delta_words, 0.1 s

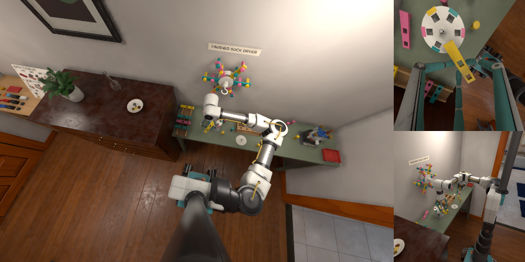R 87 911 391, 4 100 -7, -17 -6 -98, 26, tips 0 -19 199, 21 12 200, -15 7 198. Base. Camera 1853, 0 93 36, 100 0 0

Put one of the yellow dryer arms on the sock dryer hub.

R right 0 tipnear 2 cw 1 tipleft 1 close 13t500500500i494497498m500502501 B500500500
